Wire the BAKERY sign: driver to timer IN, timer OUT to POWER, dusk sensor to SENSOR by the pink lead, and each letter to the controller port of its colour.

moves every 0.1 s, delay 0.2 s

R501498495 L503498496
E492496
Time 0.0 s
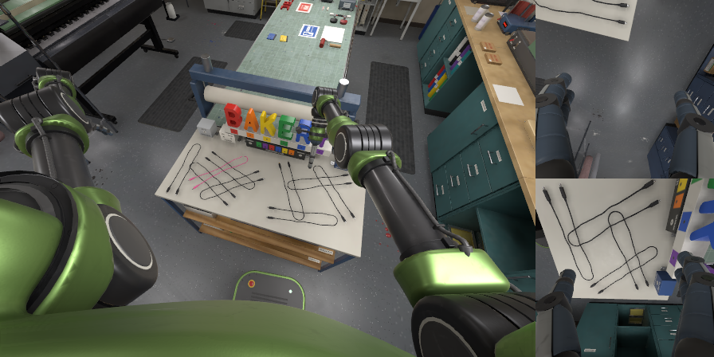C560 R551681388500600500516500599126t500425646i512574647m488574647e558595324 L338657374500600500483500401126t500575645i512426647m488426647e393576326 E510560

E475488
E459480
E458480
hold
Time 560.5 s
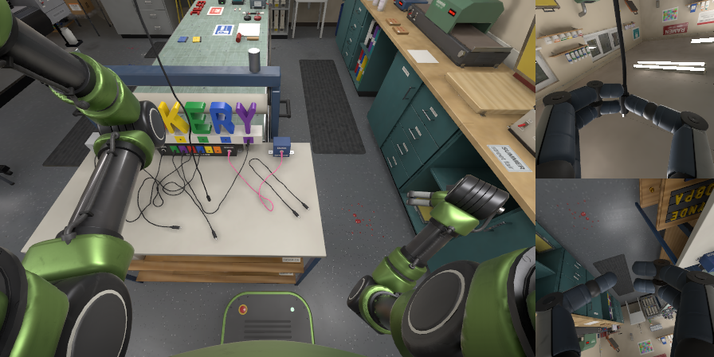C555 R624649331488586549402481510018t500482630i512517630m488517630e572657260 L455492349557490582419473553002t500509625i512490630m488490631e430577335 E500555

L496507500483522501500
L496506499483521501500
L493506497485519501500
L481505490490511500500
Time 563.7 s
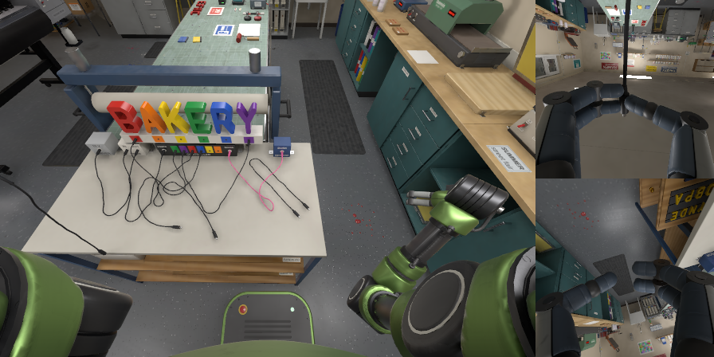C555 R625648332488586549402481510018t500482630i512517630m488517630e573657260 L365509316507515599400495507002t500509625i512490630m488490631e359585263 E500555

L459521503495493497500
L460527502497493498500
L461533502498494499500
L461540502499495500500
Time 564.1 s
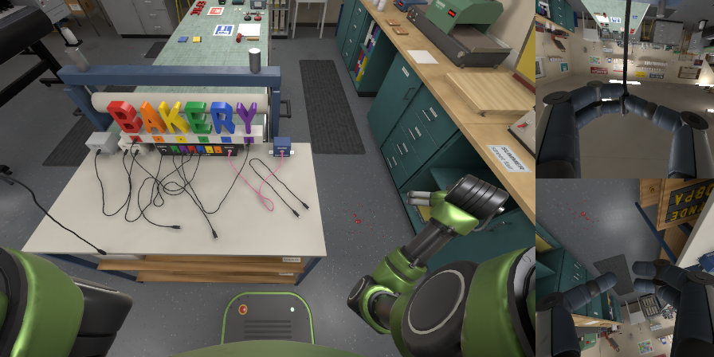C555 R625648331488586549402481510018t500482630i512517630m488517630e573657260 L351515317499520598400499499002t500509625i512490630m488490631e360589264 E500555

L462546503499495500500
L464553505495496500500
L471559508491497499500
L489564513486501499500
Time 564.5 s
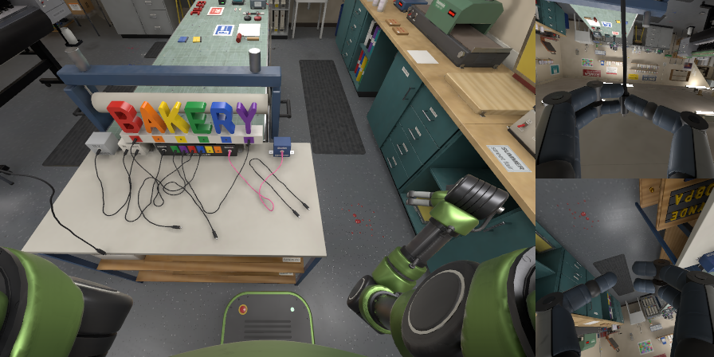C555 R625648331488587549402481510018t500482630i512517630m488517630e573657260 L338528318494522597400500494002t500509625i512490630m488490631e364600263 E500555

L509567519482504499500
L527567523480507500500
L537566525480508500500
L541565525480509500500
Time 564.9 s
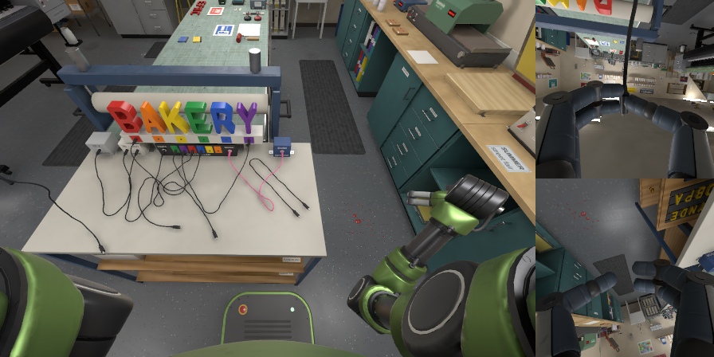C555 R625648332488587549402481510018t500482630i512517630m488517630e573657260 L335549323495536593400500495002t500509625i512490630m488490631e370612266 E500555

L542565524480509501500
L542565524480510501500
L542565525481509502500
L543565525481508503500
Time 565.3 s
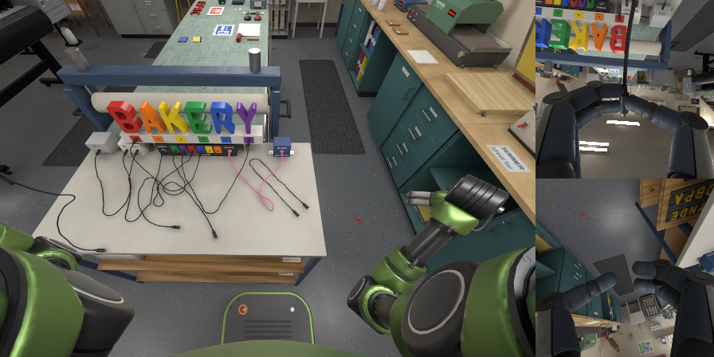C555 R625648331488587549402481510018t500482630i512517630m488517630e573657260 L347571331503555583400500504002t500509625i512490630m488490631e380622274 E500555

L543565526481507503500
L543565526480506503500
L543565526479505502500
L543565526479504503500
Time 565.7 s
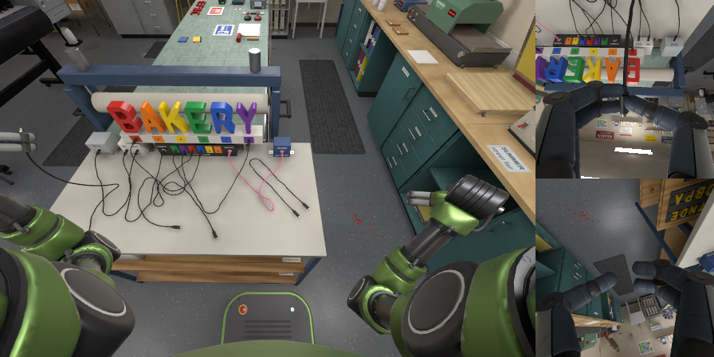C555 R625648331488587549402481510018t500482630i512517630m488517630e573657260 L360592339508571570401499513002t500509625i512490630m488490631e394632281 E500555

L543565525479504503500
L543566526480503503500
L543565526481501503500
L544564527484500503500
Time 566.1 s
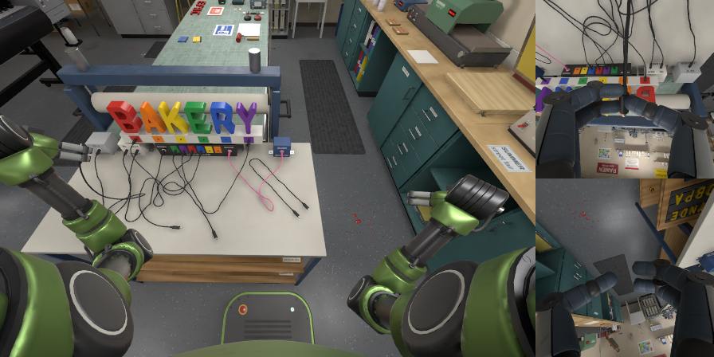C555 R625649331488587549402481510018t500482630i512517630m488517630e573657260 L373613347509585551402500518002t500509625i512490630m488490631e410641285 E500555

L547562528486499502500
L550558529488498501500
L553555532489497501500
L555551534489497501500
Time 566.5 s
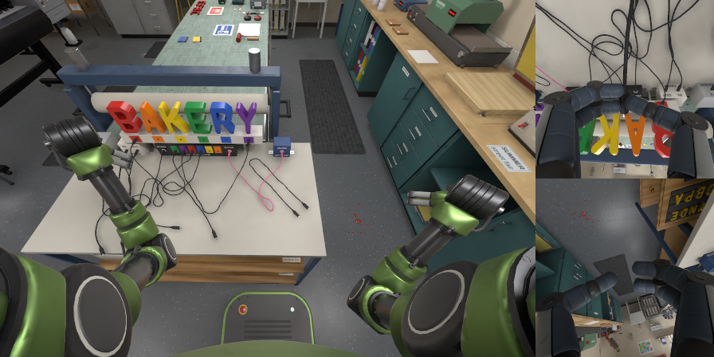C555 R625649331488587549402481510018t500482630i512517630m488517630e573657260 L387634356507593535402501518002t500509625i512490630m488490631e425647285 E500555

L556549536489497500500
L557548537488496500500
L556547538488496500500
L556547540487496500500
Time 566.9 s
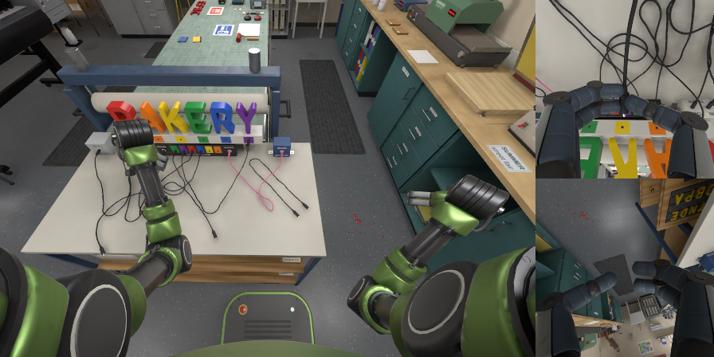C555 R624649331488587549402481510018t500482630i512517630m488517630e573657260 L404650367506597523401502514002t500509625i512490630m488490631e436649286 E500555

L554547541487496500500
L552547543487496500500
L546544542489497500500
L533532530492498500500
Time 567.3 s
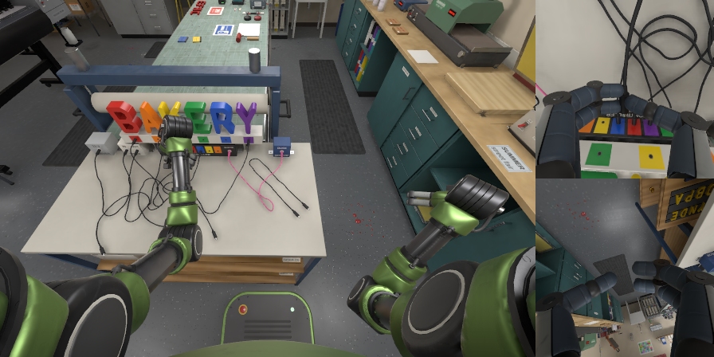C555 R624649331488587549402481510018t500482630i512517630m488517630e573657260 L421666380505599509400504509002t500509625i512490630m488490631e443645293 E500555

L518518516
hold
hold
hold
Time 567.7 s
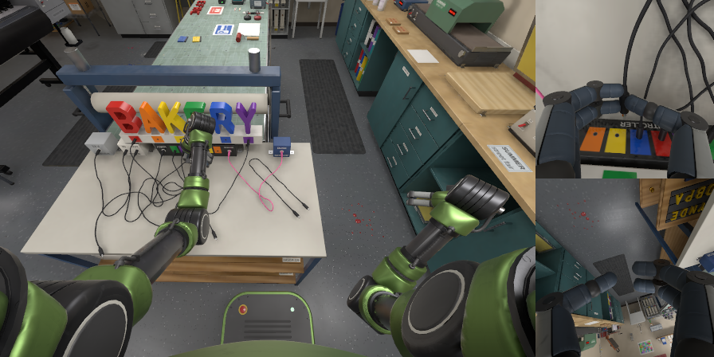C556 R624649331488587549402481510018t500482630i512517630m488517630e572657259 L431676389504600500400504506002t500509625i512490630m488490631e447638303 E500555

hold
hold
hold
L500499500
